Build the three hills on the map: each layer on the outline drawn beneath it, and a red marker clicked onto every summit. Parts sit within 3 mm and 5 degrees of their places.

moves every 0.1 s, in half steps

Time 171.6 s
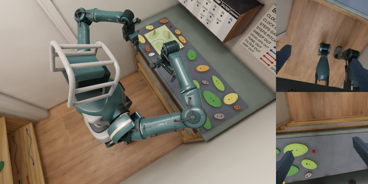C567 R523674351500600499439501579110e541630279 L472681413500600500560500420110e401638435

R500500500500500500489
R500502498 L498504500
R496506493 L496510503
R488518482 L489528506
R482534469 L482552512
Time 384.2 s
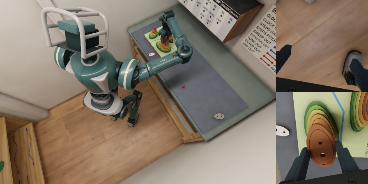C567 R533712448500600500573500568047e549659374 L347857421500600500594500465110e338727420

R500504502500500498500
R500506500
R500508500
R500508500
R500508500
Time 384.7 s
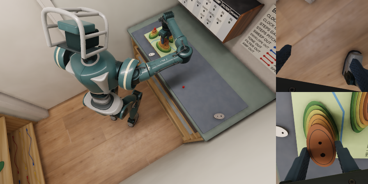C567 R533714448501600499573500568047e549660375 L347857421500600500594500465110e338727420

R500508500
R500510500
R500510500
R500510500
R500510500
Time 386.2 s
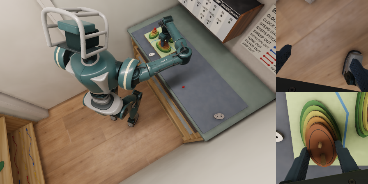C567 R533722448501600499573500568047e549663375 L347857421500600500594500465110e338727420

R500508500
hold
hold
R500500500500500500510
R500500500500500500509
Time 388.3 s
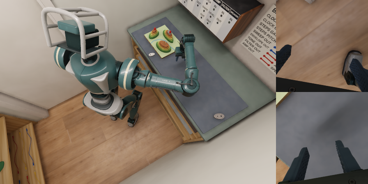C567 R560714399501600505600499499050e550665322 L347857421500600500594500465110e338727420

R567502385502550502500e458518404
R569506384504552499500e452522412
R567508385504552497500e452522422
R567512385502550498500
R567516385502552498500
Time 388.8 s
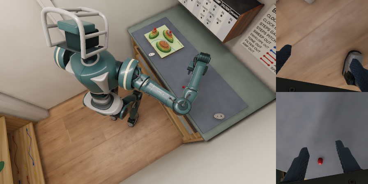C567 R578716367505600508588499452050e538670299 L347857421500600500594500465110e338728420

R567514385502552498500
R568514382502552498500e464510462
R568514382501552496500e470514471
R567516385501552496500e478510480
R567516385501552496500e487502488
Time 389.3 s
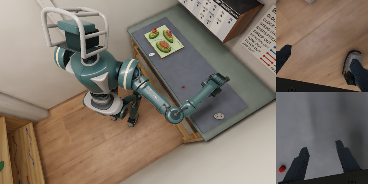C567 R597720335511599506554499416050e529672289 L347857421500600500594500465110e338727420

R568516382501552496500e497498496
R569514384501550496500e505500505
R563512396501546496500e511504512
R552510414499538496500
R537508438497528496500
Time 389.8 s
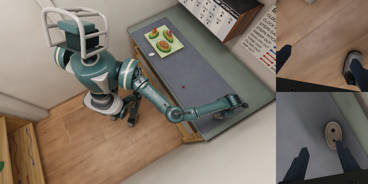C567 R613723305516599501511499401050e531672291 L347857421500600500594500465110e338727420

R522504467497516496500
R512500487
R504500497500502498500
hold
R500500502500500500500
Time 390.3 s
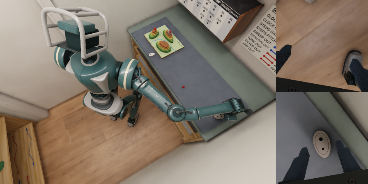C567 R616724300517598499504498400050e532672292 L347857421500600500594500465110e338727420

hold
hold
hold
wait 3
R502504502
R502510502
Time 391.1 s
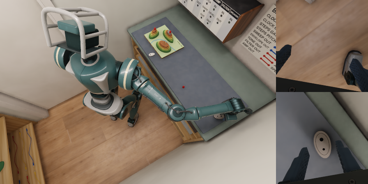C567 R617725301517598499504498400050e532672292 L347857421500600500594500465110e338727420

R500526502
R500540502
R500546500
R500542500500498500500
R500530500
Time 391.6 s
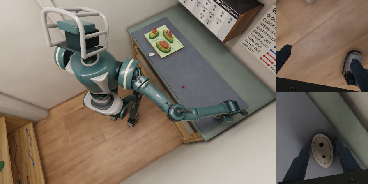C567 R617735301517599499505498400050e533674293 L347857421500600500594500465110e338727420

R500516500
hold
hold
R500500500500500500475
hold
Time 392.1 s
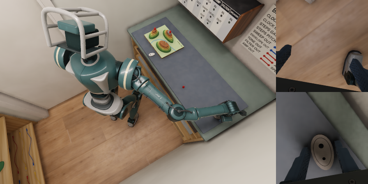C567 R616736301517599499505498400042e533674293 L347857421500600500594500465110e338727420

hold
hold
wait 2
R500496500
R499490504
R491478516500504500500e490502492
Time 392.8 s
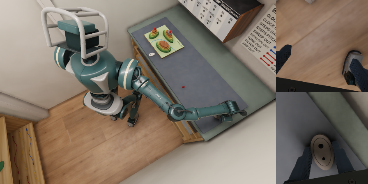C567 R616735301517598499505498400038e533674293 L347857421500600500594500465110e338727420

R480466533500506500500
R465450560500510500500
R451440583500514502500
R443436601500518502500e490490490
R438436610500520502500e500496500
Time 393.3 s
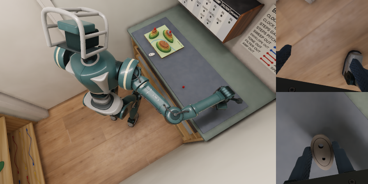C567 R606722320518598497493498400038e528672289 L347857421500600500594500465110e338727420

R435438613500520502500e510494508
R433444615500520502500e520492518
R435458615500520502500e528492527
R435472615500518502500e536492538
R435486613500518502500e540494545
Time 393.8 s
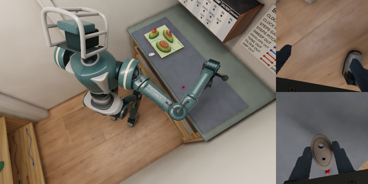C567 R588709350517598494475499403038e535669295 L347857421500600500594500465110e338727420

R435494615500520502500
R435498615500520502500
R435502613500520500500
R435502613502520500500
R435500613502520502500
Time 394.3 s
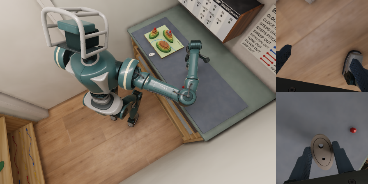C567 R571708382516598491457499410038e547666313 L347857421500600500594500465110e338727420

R437498613500520502500
R437500613500520500500
R436500611502518500500
R435500613502518500500e509482618
R435500613500520500500
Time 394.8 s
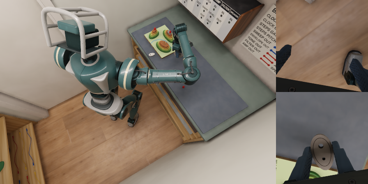C567 R553708413514598489442499419038e554662344 L347857421500600500594500465110e338727420

R437498613500520500500
R436500609502518502500
R438502606502518502500
R449510592502516500500
R460516573502512500500
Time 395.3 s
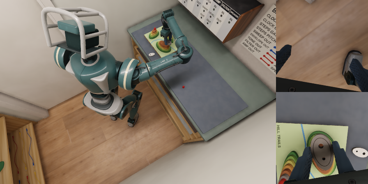C567 R536709442512598486428499430038e548660376 L347857421500600500594500465110e338727420

R476518544502508500500
R488514521
R495508507
hold
hold
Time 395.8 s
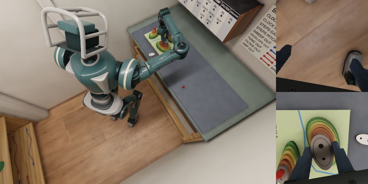C567 R533712448512598487426500433038e545661382 L347857421500600500594500465110e338727420

hold
R502500500
R502502500
R502504500
R500506500
R500508500
R500508500
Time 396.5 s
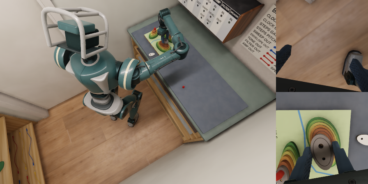C567 R533713448512598487426500433038e545661382 L347857421500600500594500465110e338727420

R500508500
R500510500
R500512500
R500510500
R500510500
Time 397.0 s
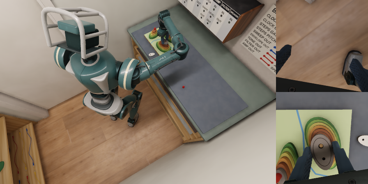C567 R533716448512598487426500433038e546662382 L347857421500600500594500465110e338727420

R500510500
R500508500
R500508500
R502510500
R502510500
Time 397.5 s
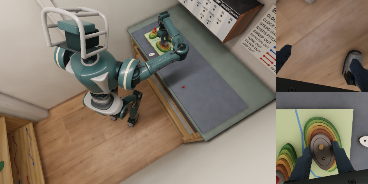C567 R533718448512598487426500433038e546663382 L347857421500600500594500465110e338727420

R500510500
R500510502
R500508502
hold
hold
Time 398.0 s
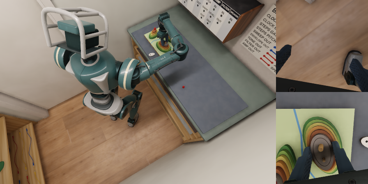C567 R533720448512598487426500433038e546664382 L347857421500600500594500465110e338727420

hold
R500500500500500500510
R500500500500500500509
hold
R500500500
R500498500
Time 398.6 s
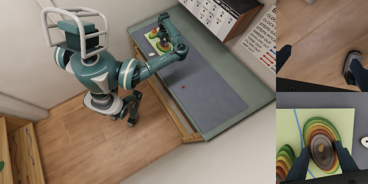C567 R533720448512598487426500433047e546664382 L347857421500600500594500465110e338727420

R500494500
R500484500
R500470500
R496458499500496500500
R489452494500486502500
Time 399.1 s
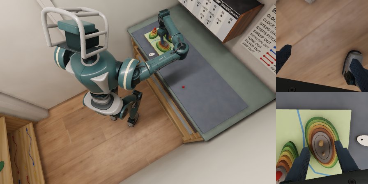C567 R532713448512598487428500431047e546662382 L347857421500600500594500465110e338727420

R473458487503468504500
R455474478505448505500
R439496469506430509495e514494469
R427522463505418513500
R423542462503416514500
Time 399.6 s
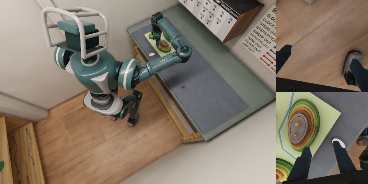C567 R517712440508600498480499402042e548660376 L347857421500600500594500465110e338727420

R430556465501422514500
R443556471500436512500
R461550479500456508500
R477536488499476504500
R491522496
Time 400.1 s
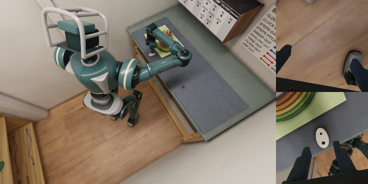C567 R505724434501600500524499403042e549667374 L347857421500600500594500465110e338727420

R498510498500498502500
hold
R500500500500500500500
hold
hold
R500504500
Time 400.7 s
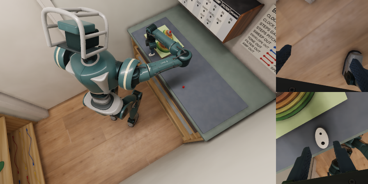C567 R505725434500600500524500403042e550667373 L347857421500600500594500465110e338727420

R500510500
R500526500
R500540500
R500546500
R500544500
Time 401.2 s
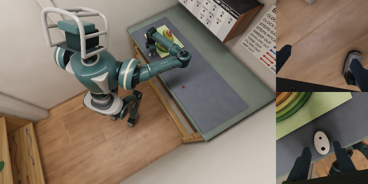C567 R505732434500600500524500403042e549670374 L347857421500600500594500465110e338727420

R500532500
R500516500
R500506500
hold
hold
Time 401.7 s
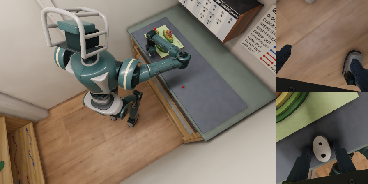C567 R505737434500600500524500403042e549672374 L347857421500600500594500465110e338727420

R500500500500500500475
hold
hold
hold
hold
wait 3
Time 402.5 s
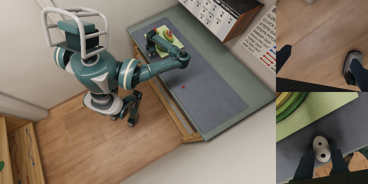C567 R505737434500600500524500403028e549672374 L347857421500600500594500465110e338727420

R500496500
R502490500500498500500
R505476503500488500500
R511462506500474500500e502474500
R523446512500454500500e503472495
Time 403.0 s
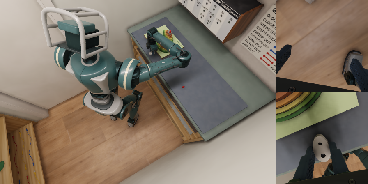C567 R507731435500600500538500407028e549669373 L347857421500600500594500465110e338727420

R532434516500434500500e504470497
R538428519500418500500
R541428522500410500500
R541432522500408500500
R541444522500408498500
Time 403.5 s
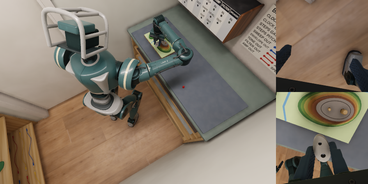C567 R518712441500600500593500463028e550662373 L347857421500600500594500465110e338727420

R543466522500406498500
R543486522500406500500
R543504522500406500500
R539514521500412500500
R534518518500424500500e498498502
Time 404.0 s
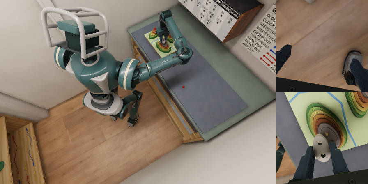C567 R529711447500600499589500545028e549662374 L347857421500600500594500465110e338727420

R525514515502440500500e499500504
R516508509502462500500e499504504
R509506504500482500500
hold
hold
hold
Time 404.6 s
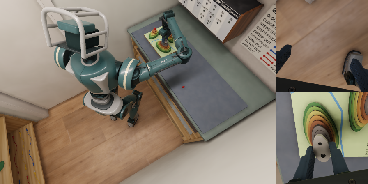C567 R533712448500600499576500566028e549662375 L347857421500600500594500465110e338727420

hold
R500502500
R500504500
R500506498
R500508498
R500508500
